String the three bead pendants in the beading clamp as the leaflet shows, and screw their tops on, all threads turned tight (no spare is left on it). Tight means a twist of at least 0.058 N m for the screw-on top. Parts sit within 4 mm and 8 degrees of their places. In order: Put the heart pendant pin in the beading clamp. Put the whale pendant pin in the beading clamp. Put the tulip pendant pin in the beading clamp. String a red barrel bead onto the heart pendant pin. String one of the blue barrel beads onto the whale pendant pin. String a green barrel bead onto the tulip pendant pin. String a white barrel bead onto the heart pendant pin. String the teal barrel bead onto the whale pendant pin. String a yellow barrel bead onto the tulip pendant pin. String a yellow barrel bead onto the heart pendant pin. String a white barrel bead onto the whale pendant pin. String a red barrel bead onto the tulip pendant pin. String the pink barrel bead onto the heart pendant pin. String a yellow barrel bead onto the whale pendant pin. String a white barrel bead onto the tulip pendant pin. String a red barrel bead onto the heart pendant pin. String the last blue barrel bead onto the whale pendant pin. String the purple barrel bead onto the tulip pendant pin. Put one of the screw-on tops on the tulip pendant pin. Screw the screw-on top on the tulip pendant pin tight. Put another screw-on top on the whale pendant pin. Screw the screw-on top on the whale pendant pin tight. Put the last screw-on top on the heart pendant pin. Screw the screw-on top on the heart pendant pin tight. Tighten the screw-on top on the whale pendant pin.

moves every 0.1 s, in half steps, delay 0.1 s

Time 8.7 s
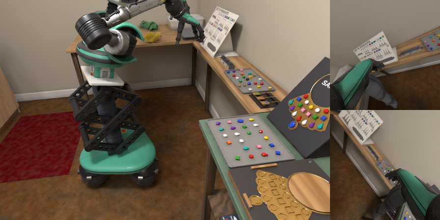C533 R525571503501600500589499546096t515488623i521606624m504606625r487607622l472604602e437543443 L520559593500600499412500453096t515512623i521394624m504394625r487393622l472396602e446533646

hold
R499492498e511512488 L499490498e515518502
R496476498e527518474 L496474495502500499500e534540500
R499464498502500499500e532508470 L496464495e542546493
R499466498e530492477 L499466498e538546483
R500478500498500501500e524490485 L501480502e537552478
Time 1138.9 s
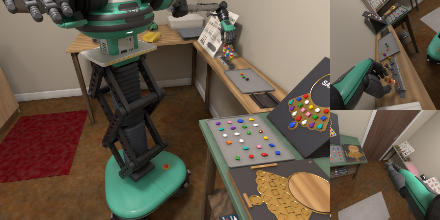C533 R444517354501600500570499428029t555604574i527643597m505653602r482645597l460623585e354499404 L593603596500600499466501594026t515473624i521433625m504433625r487433621l473431610e519545579

L503500500499468498500
L498500501500448500500e438520508
L497498500500434500500
L497500500500426500500
L499500498502426499500
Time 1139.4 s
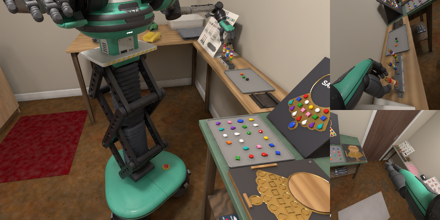C533 R444517354501600500570499428029t555604574i527643597m505653602r482645597l460623585e354499404 L593603596500600499430501572026t515473624i521433625m504433625r487433621l473431610e503551580

L499500498500426500500
L500500497499428498500e448532479
L502500499499442498500
L502498499500460500500t500498500i500502500m500502500r500502500l499503500
L500500500500480500500t500496500i500504500m500504500r500505500l499505500
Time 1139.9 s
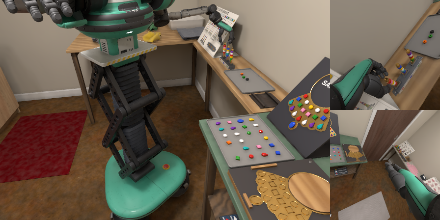C533 R444517354501600500570499428029t555604574i527643597m505653602r482645597l460623585e354499404 L593603596501600499402501518025t515473624i521433625m504433625r487433621l473431610e490556576

Lt500496500l500506500
Lt500496500i500504500m500504500r500505500l500506500
Lt500497500i500504500m500504500r500505500l500506500
Lt500497500i500504500r500505500l500506499
Lt500497500i500504500m500504500r500505500l500507499
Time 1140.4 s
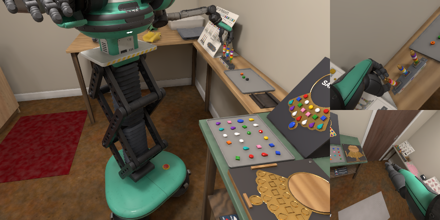C533 R444517354501600500570500428029t555604574i527643597m505653602r482645597l460623585e354499404 L593603596501600499401501512014t515468624i521439625m504439625r487440621l472440610e490557576

Lt500497500i500504500m500504500r500505500l500506500
Lt500501500i500503500m500504500r500505500
Li500499500m500504500r500505500
Lm500504501
Lm500504500
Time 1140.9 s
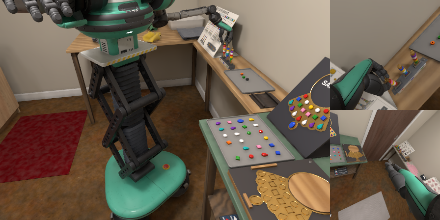C533 R444517354501600500570499428029t555604574i527643597m505653602r482645597l460623585e354499404 L593603596501600499401501513010t515468624i522441626m504445625r487448622l472447610e490557576

Lt500499500i499501500m500502500
Lt500491498i499506499m500501499
Lt501485495i499509497m500502498
Lt501490497i500506498m500501499
Lt501490497i500507497m500502499
